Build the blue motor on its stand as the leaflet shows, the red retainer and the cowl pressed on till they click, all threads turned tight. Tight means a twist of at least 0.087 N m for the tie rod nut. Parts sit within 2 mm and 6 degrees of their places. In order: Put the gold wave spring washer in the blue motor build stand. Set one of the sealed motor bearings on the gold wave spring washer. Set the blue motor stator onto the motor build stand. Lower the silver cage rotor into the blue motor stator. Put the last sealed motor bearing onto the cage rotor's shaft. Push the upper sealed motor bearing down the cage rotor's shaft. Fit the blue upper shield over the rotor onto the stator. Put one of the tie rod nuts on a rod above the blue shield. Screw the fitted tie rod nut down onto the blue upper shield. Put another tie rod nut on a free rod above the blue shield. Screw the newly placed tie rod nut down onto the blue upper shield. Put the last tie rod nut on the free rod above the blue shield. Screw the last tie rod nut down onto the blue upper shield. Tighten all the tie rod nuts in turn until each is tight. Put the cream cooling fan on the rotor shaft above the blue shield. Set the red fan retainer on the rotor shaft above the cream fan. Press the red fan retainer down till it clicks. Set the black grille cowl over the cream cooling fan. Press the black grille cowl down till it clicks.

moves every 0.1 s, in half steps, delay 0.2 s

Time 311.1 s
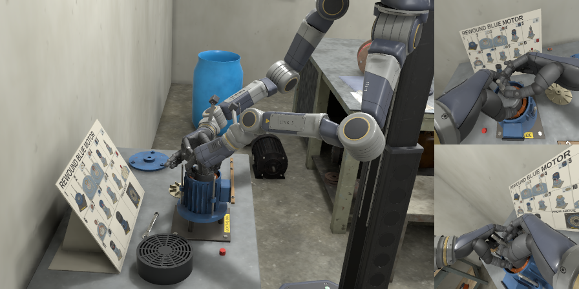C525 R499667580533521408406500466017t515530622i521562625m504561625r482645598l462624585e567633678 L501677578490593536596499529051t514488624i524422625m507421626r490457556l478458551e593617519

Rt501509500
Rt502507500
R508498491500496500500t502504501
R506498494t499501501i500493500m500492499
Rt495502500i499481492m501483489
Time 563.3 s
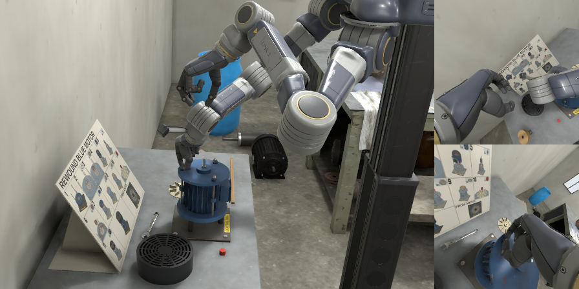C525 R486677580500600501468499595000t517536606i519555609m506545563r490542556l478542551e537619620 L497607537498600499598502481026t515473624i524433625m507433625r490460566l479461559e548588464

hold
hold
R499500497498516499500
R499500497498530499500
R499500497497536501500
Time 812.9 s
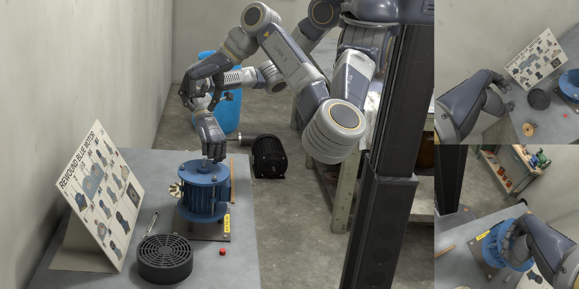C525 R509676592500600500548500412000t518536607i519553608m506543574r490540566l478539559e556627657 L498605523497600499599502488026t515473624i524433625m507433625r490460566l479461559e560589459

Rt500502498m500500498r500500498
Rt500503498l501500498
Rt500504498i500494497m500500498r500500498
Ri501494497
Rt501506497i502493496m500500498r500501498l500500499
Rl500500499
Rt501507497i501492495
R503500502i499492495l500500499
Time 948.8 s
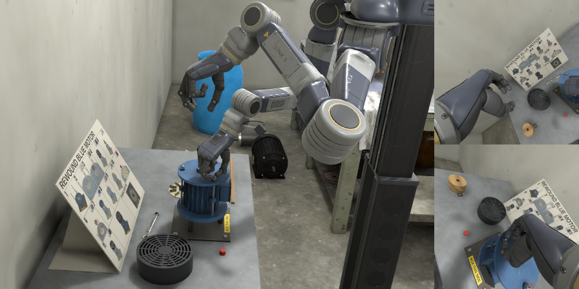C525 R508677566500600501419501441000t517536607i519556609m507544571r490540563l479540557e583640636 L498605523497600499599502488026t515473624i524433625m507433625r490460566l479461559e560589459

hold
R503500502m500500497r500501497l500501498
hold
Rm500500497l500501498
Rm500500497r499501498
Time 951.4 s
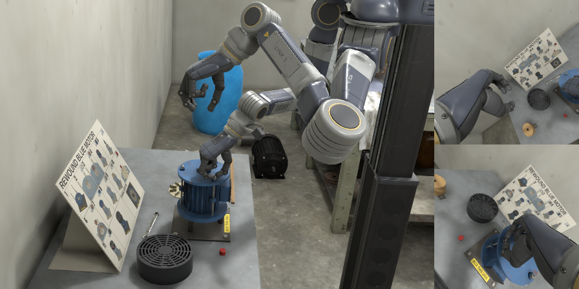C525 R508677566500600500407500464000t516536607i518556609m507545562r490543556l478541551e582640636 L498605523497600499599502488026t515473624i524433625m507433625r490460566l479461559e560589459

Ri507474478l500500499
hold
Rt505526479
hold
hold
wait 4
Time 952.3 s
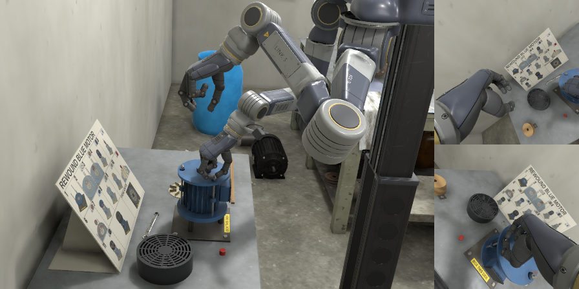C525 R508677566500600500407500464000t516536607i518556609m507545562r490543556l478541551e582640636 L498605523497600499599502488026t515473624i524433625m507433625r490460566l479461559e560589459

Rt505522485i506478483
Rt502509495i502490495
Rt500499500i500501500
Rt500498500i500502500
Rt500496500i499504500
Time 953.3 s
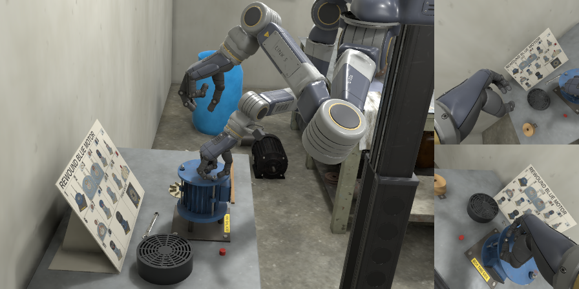C525 R508677566500600500407500464008t516530607i518562609m507544565r490543557l478541551e582640636 L498605523497600499599502488026t515473624i524433625m507433625r490460566l479461559e560589459

Rm499500506r500499505
Rr500499504l500499504
Rr500500502l500500502
Ri500499500m500500501r500500501
Rm500500501
hold
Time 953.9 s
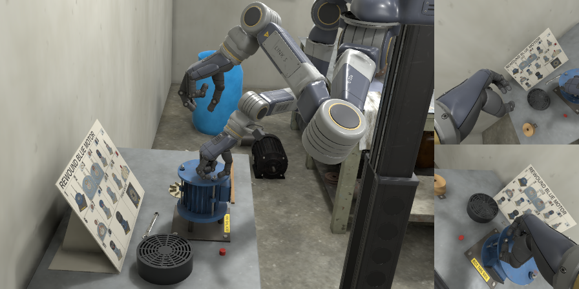C525 R508677566500600500407500464009t517529607i518564608m506544573r490541566l478539559e582640636 L498605523497600499599502488026t515473624i524433625m507433625r490460566l479461559e560589459

R501500503500492500500
R501500503500484500500
R502500504500482500500
R503498502499484502500
R503498502499488502500
hold
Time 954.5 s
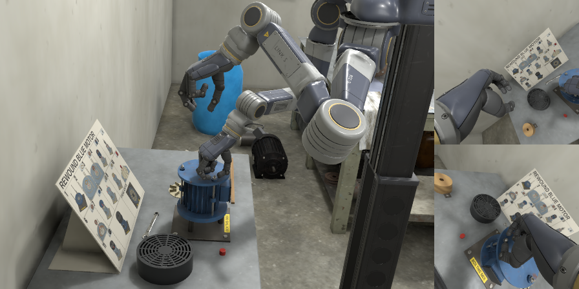C525 R508677566500600501410501455009t517529607i518564608m506544574r490540566l478539559e583640636 L498605523497600499599502488026t515473624i524433625m507433625r490460566l479461559e560589459

hold
R502500501t500504500i500496500
Rt500505500i500495500
Ri500495500
Rt500503499i501494499
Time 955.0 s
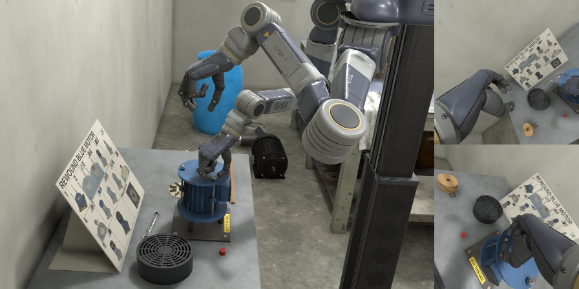C525 R508677566500600500413500451008t517530607i518563608m506544574r490540566l478539559e584640635 L498605523497600499599502488026t515473624i524433625m507433625r490460566l479461559e560589459

Ri501494499
Rt500502500i501495500
Rt500502500i500499500
Rt500498500
Rt500501498i500497498m500500499r500500499
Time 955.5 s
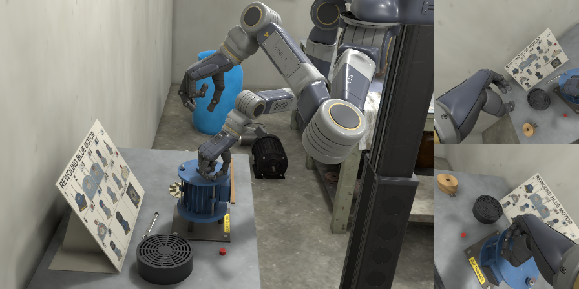C525 R508677566500600500413500451000t517535606i519556608m506544574r490540566l478539559e584640635 L498605523497600499599502488026t515473624i524433625m507433625r490460566l479461559e560589459

Rt501504497i501493496m500500497r500500497l501500498
Rt501507496i502492495
Rm500500497r500500497l501501497
Rt501507497i502491496m500500497r500500497
Rm500500497l500500498
Rm500500497r500500497l500500498
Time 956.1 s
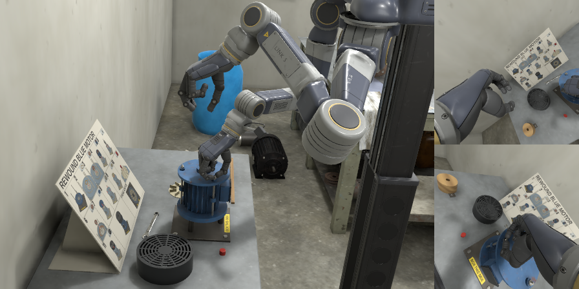C525 R508677566500600500413500451000t518535606i519556608m506544571r490540563l479539557e584640635 L498605523497600499599502488026t515473624i524433625m507433625r490460566l479461559e560589459

Rm500500497l500500498
hold
Ri500492495m500500497r500501497l500501498
hold
hold
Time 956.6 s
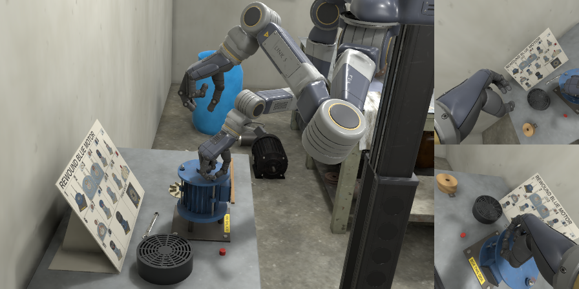C525 R508677566500600500413500451000t518535606i520555609m506544567r490540559l479540554e584640635 L498605523497600499599502488026t515473624i524433625m507433625r490460566l479461559e560589459

Rm500501498r499501499l500501498
hold
hold
Rr500501499
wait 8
R503500502500486500500
R503500502500470500500
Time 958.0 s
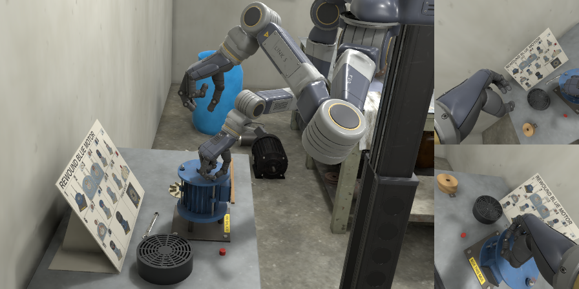C525 R508677566500600500413500451000t517535606i519556609m506545563r490542556l478542551e584640635 L498605523497600499599502488026t515473624i524433625m507433625r490460566l479461559e560589459

R503500502500464500500
R503500502500466500500
R503500502500478500500
hold
hold
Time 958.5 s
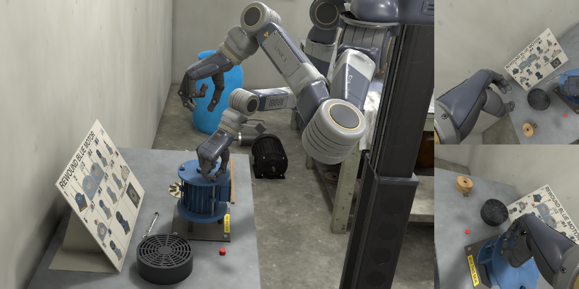C525 R508677566500600500427500432000t518535606i519556609m506545563r490542556l478542551e582640636 L498605523497600499599502488026t515473624i524433625m507433625r490460566l479461559e560589459

Rt500506497i501494496
Rt500502499i500498499
Rt500499500i500501500
Rt500497500i500502500
Rt501495501i500504500
Rt500495501i499505500
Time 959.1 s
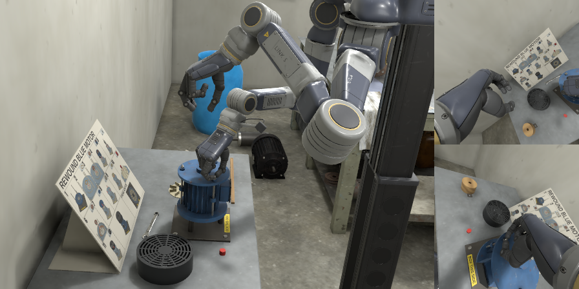C525 R508677566500600500429500429000t518535606i519556608m506545563r490542556l478542551e582640637 L498605523497600499599502488026t515473624i524433625m507433625r490460566l479461559e560589459

Rt500497500i499507500m500499505r500500503l500498504
Ri499505500m500498507r500499504l500499503
Rm500499509r500498507l501498506
Rt499500500i500500499m500500506r500499504l501500504
Rm500501504r500500504l500500503
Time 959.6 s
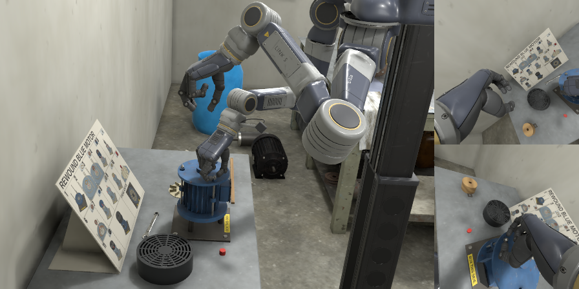C525 R508677566500600500429500429008t518530607i518563608m506544565r490542557l478541552e582640637 L498605523497600499599502488026t515473624i524433625m507433625r490460566l479461559e560589459

Rm500500502r500500502l500500502
Rr500500502l500500502
Rm500500501r500500502
Rr500500502
Rt500504500i500496500r500499501l501499501
Rt500505500i500495500r500499501
hold
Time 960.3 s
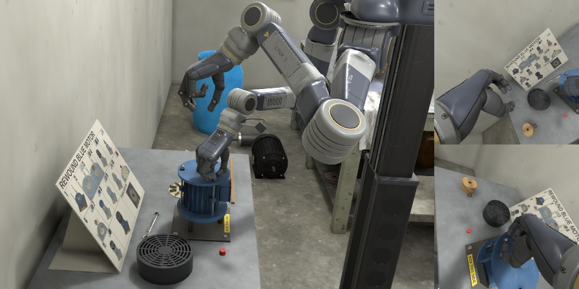C525 R508677566500600500429500429008t517530606i518564608m506543574r490541566l478540559e582640637 L498605523497600499599502488026t515473624i524433625m507433625r490460566l479461559e560589459

Ri500495500
Ri501495500
Rt500501500i501495500
Rt500502500i501495500
Rt500503500i500500499
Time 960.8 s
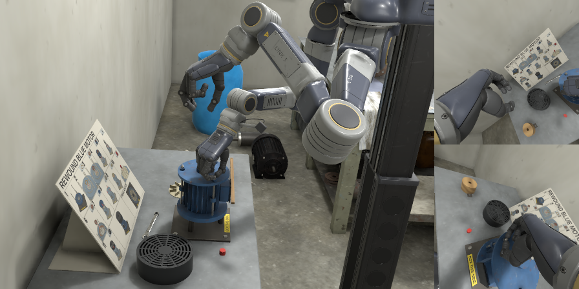C525 R508677566500600500429500429000t517535606i519557608m506543574r490540566l479539560e582640637 L498605523497600499599502488026t515473624i524433625m507433625r490460566l479461559e560589459

Rt500503498i500496498r500500499
Rt501503497i501496497m500500498r500500498l500500499
Rt501504497i501493497l500500498
Rt501505497m500500497r500500497
Rt501506497i501493497m500500497l500501498
Rt501507496i501493496r500501498l500501498
Rt501508496i501492496r500501498
Rm500500499
Rt501509495i502491495m500500499l501500499
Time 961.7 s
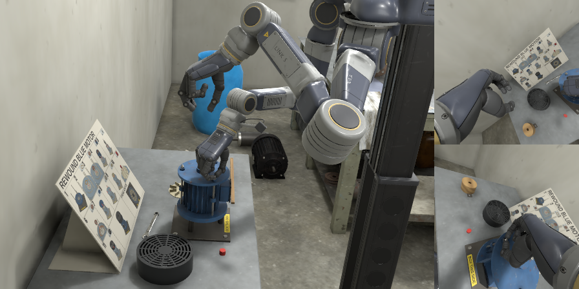C525 R508677566500600500429500429000t517535606i519556608m506544570r490541562l478540556e582640637 L498605523497600499599502488026t515473624i524433625m507433625r490460566l479461559e560589459

hold
Rt501510494i502490494m500500499r500500499
hold
Rt501511494i502489494m500500499r500501499l500500499
Rt502512493i503488493m500500499
hold
Rt502513492i503487492m500500499r500500499l500501499
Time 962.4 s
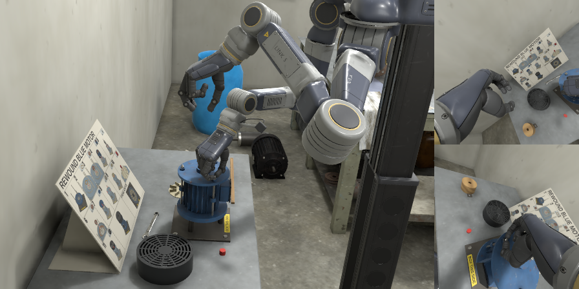C525 R508677566500600500429500429000t517535606i519556608m506544568r490541561l479540555e582640637 L498605523497600499599502488026t515473624i524433625m507433625r490460566l479461559e560589459

hold
Rt502514492i503486491m500500499
hold
Rt502515491i503485490m500501499r499501499l500500499
hold
R503500502500514500500t502516490i503484489m500501499
R503500502500528500500
R503500502500532500500t503518489i503483488m500500499r500500499
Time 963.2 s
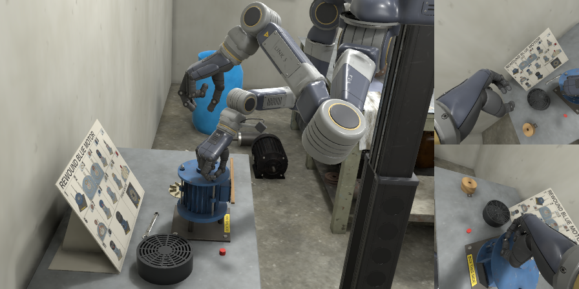C525 R508677566500600500429500429000t517536606i519556608m506544566r490542559l478541553e582640637 L498605523497600499599502488026t515473624i524433625m507433625r490460566l479461559e560589459

R504500505500532500500
R504500505500532500500t504519488i504482488m500500499l500500499
R502500504500534500500i504481487m500500499r500500499
R504500505500534500500t504520487i504481486m500500499
R504500505500532500500
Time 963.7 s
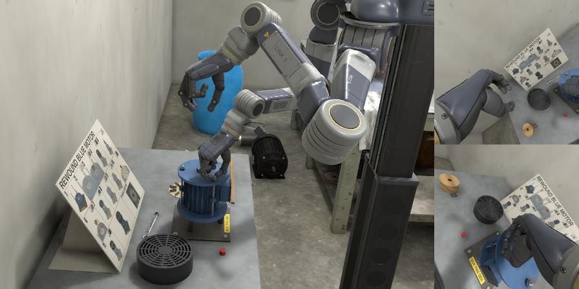C525 R508677566500600500412500452000t516536607i519556608m506545565r490542558l478541553e584640635 L498605523497600499599502488026t515473624i524433625m507433625r490460566l479461559e560589459

R502500504500520500500t505521486i505480485m500500499r500501499l501501499
hold
hold
hold
hold
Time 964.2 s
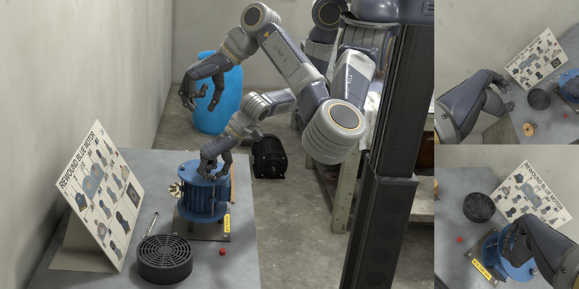C525 R508677566500600500404500472000t515536607i519556609m506545564r490543557l478542551e581640635 L498605523497600499599502488026t515473624i524433625m507433625r490460566l479461559e559589459

hold
Rt506524482i506477482r500500499
hold
Rt506525481i506476481
hold
Rt506526480i506476480
R503502502
Rt506527479i506475479
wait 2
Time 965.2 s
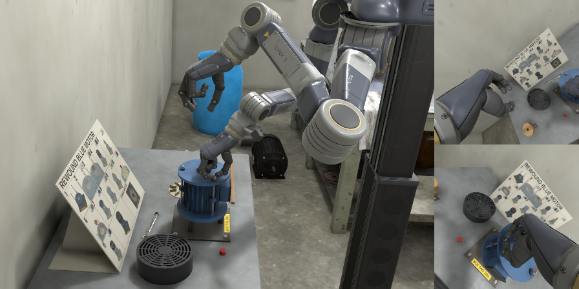C525 R508677566500600500404500472000t516536607i519556609m506545563r490543556l479542551e581640635 L498605523497600499599502488026t515473624i524433625m507433625r490460566l479461559e559589459

hold
R502500501500500500500
hold
hold
hold
hold
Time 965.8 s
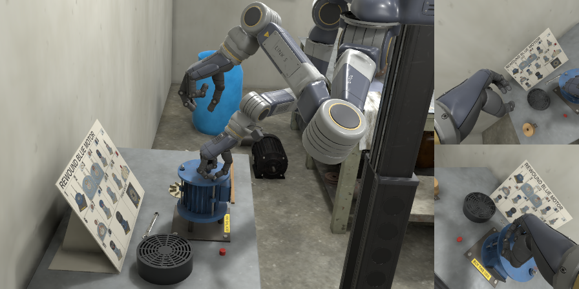C525 R508677566500600500404500471000t516536607i519556609m506545563r490543556l479542551e581640635 L498605523497600499599502488026t515473624i524433625m507433625r490460566l479461559e559589459

hold
hold
hold
Rt505520486i504480486
Rt501506497i501493497
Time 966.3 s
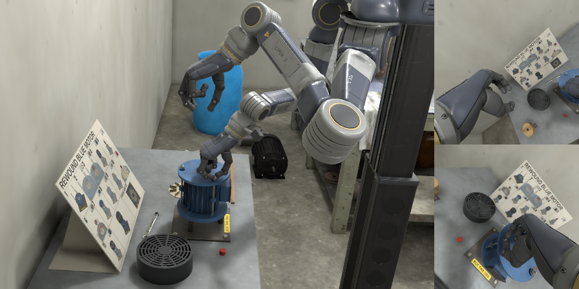C525 R508677566500600500404500471000t516536607i519556609m506545563r490543556l479542551e581640635 L498605524497600499599502488026t515473624i524433625m507433625r490460566l479461559e559589459

Rt500499500i500501500
Rt500498500i500503500
Rt500496500i500504500
Rt500495500i499506500m500500501r500500501
Rt501495499i499506499m500499505r500498504l500500503
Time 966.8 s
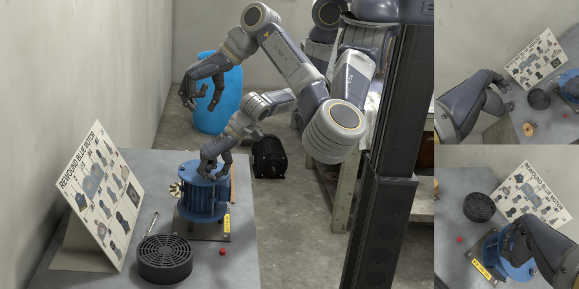C525 R508677566500600500404500472000t516535607i519556609m506545563r490543556l479542551e581640635 L498605523497600499599502488026t515473624i524433625m507433625r490460566l479461559e559589459

Rm500498507r500499504l500499503
Rt501499500m500499507r500498507l501498506
Rt501500500m500500506l500499503
Rr500499505l500500503
Rr500500502l500500502
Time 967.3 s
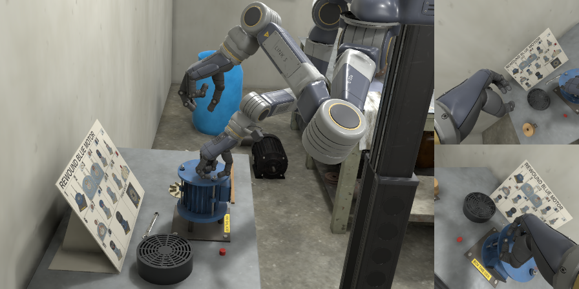C525 R508677566500600500404500472009t517530606i518564608m506543571r490541562l479540556e581640635 L498605523497600499599502488026t515473624i524433625m507433625r490460566l479461559e560589459

Rr500500502
Rm500500501
Rl500499501
R502492504t500499500
R503472507
R505452515500502500500l501500501
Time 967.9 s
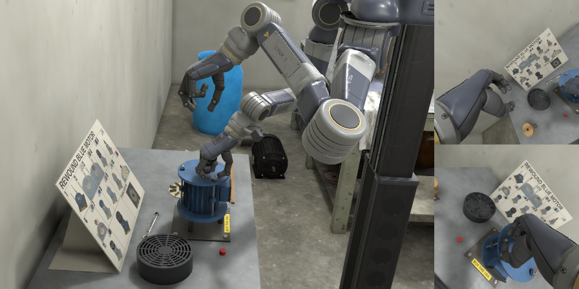C525 R508677566500600500404500472009t517530606i518564608m507543574r490540566l478540558e581640635 L498605523497600499599502488026t515473624i524433625m507433625r490460566l479461559e560589459

R511440539
R517440566500504500500
R515460588500512500500
R510488597500516500500
R500524586
